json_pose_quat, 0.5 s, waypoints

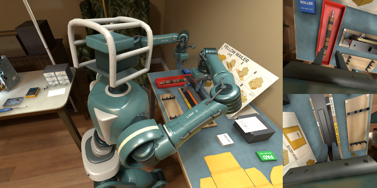R 490 35 136, 1 -1 -100, -98 20 -1, 15. L 503 265 143, 1 0 -100, -20 -98 0, 35. Base. Camera -46 -460 679, 26 71 -66, 93 -37 -3
{"right": {"position": [0.490, 0.035, 0.136], "rotation": [0.000, 0.631, -0.776, 0.005], "gripper": 0.015}, "left": {"position": [0.503, 0.265, 0.143], "rotation": [0.001, -0.995, 0.103, -0.003], "gripper": 0.035}, "base": [0.000, 0.000, 0.000]}

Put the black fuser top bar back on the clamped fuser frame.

{"right": {"position": [0.490, 0.035, 0.129], "rotation": [0.000, 0.631, -0.776, 0.000], "gripper": 0.008}, "left": {"position": [0.502, 0.265, 0.143]}}
